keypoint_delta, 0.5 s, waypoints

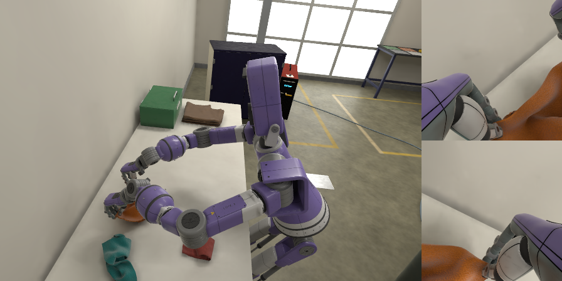R -324 923 985, -6 100 1, -96 -6 28, 1, tips 15 36 125, 21 51 126, 6 52 126, -13 47 122. L -321 902 777, -7 100 1, 97 7 -22, 0, tips 16 -34 125, 22 -49 125, 8 -50 126, -13 -47 121. Base. Camera 991, 5 54 84, 100 -9 0

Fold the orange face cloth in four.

R532431509488500503495500496t505537481i498478489m499488494r500500500 L527439500488499503496498498t503461481i497523488m496512493r500500500 B500500500
